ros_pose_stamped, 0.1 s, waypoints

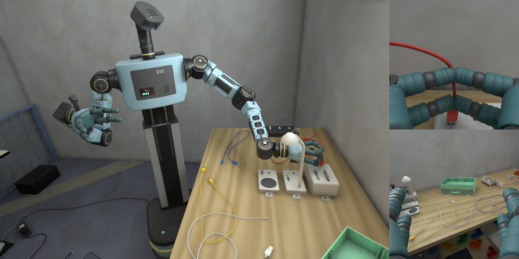R 460 -209 341, 73 68 -6, 67 -73 -11, 112, tips 19 -66 131, 19 66 131, -19 66 131, -19 -66 131. L 609 558 120, 52 85 -1, 85 -52 7, 0, tips 19 5 108, 19 -5 107, -19 -6 109, -19 5 108. Base. Camera 1203 -48 617, -89 17 -43, 24 96 -11
right_pose: {position: {x: 0.4595, y: -0.2091, z: 0.3414}, orientation: {x: -0.690, y: -0.229, z: -0.624, w: 0.287}}
right_gripper: {position: 0.1117}
right_thumb: {thumb_x: 0.0186, thumb_y: -0.0659, thumb_z: 0.1312}
right_index: {index_x: 0.0186, index_y: 0.0657, index_z: 0.1312}
right_middle: {middle_x: -0.0186, middle_y: 0.0657, middle_z: 0.1312}
right_ring: {ring_x: -0.0186, ring_y: -0.0657, ring_z: 0.1312}
left_pose: {position: {x: 0.6085, y: 0.5577, z: 0.1198}, orientation: {x: -0.607, y: -0.370, z: -0.625, w: 0.322}}
left_gripper: {position: 0.0000}
left_thumb: {thumb_x: 0.0186, thumb_y: 0.0046, thumb_z: 0.1079}
left_index: {index_x: 0.0186, index_y: -0.0055, index_z: 0.1073}
left_middle: {middle_x: -0.0186, middle_y: -0.0061, middle_z: 0.1089}
left_ring: {ring_x: -0.0186, ring_y: 0.0051, ring_z: 0.1083}
base: {forward: 0.0000, left: 0.0000, turn_left: 0.000}

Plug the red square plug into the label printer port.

right_pose: {position: {x: 0.4614, y: -0.2069, z: 0.3411}, orientation: {x: -0.692, y: -0.230, z: -0.622, w: 0.287}}
left_pose: {position: {x: 0.6092, y: 0.5586, z: 0.1043}, orientation: {x: -0.609, y: -0.370, z: -0.624, w: 0.322}}
left_thumb: {thumb_x: 0.0186, thumb_y: -0.0054, thumb_z: 0.0994}
left_index: {index_x: 0.0186, index_y: 0.0093, index_z: 0.0944}
left_middle: {middle_x: -0.0186, middle_y: 0.0101, middle_z: 0.0940}
left_ring: {ring_x: -0.0186, ring_y: -0.0108, ring_z: 0.0940}
base: {forward: 0.0002, left: 0.0003, turn_left: -0.001}
